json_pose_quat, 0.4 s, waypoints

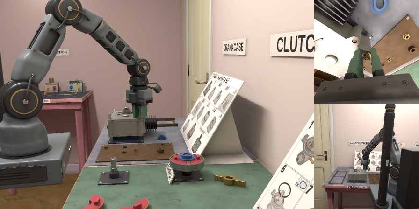R 452 187 106, 0 0 -100, 68 -74 0, 20. Base. Camera 315 -974 354, 17 97 -17, 98 -18 -2
{"arm": {"position": [0.452, 0.187, 0.106], "rotation": [0.001, -0.931, -0.364, -0.001], "gripper": 0.020}, "base": [0.000, 0.000, 0.000]}

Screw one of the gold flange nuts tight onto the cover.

{"arm": {"rotation": [0.001, -0.694, -0.720, -0.001]}}
